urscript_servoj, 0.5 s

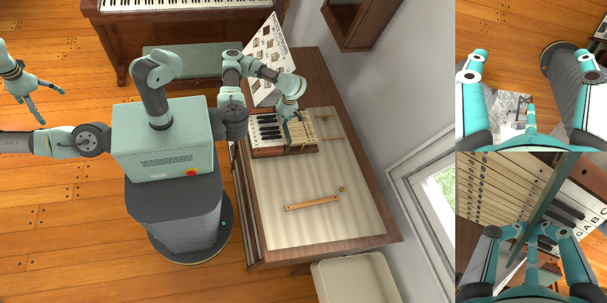R joints 77 6 90 135 61 120 -85, 206 -502 123, 1 -8 -100, 9 99 -8, 4, tips 0 -15 145, 7 5 143, -3 5 145. L joints 130 89 -100 123 -135 151 -76, 289 454 300, 0 0 -100, 64 -77 0, 142, tips 0 82 147, 71 -41 147, -71 -41 147. Torso joints 335. Base. Camera -415 -82 1082, 46 -13 -88, -18 -98 5
servoj([1.3434, 0.1058, 1.5795, 2.3483, 1.0731, 2.1009, -1.4859]) # right
rq_move(248) # right
set_thumb([0.000, -0.015, 0.145]) # right
set_index([0.007, 0.005, 0.143]) # right
set_middle([-0.003, 0.005, 0.145]) # right
servoj([2.2647, 1.5601, -1.7519, 2.1419, -2.3647, 2.6403, -1.3218]) # left
rq_move(0) # left
set_thumb([0.000, 0.082, 0.147]) # left
set_index([0.071, -0.041, 0.147]) # left
set_middle([-0.071, -0.041, 0.147]) # left
set_torso([0.335])
set_base([0.000, 0.000, 0.0000])

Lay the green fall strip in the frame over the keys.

servoj([1.3037, 0.0673, 1.5934, 2.4168, 1.1673, 2.1249, -1.4952]) # right
rq_move(215) # right
set_thumb([0.000, 0.010, 0.130]) # right
set_index([-0.018, -0.011, 0.122]) # right
set_middle([0.022, -0.013, 0.119]) # right
set_base([0.000, 0.000, 0.0004])
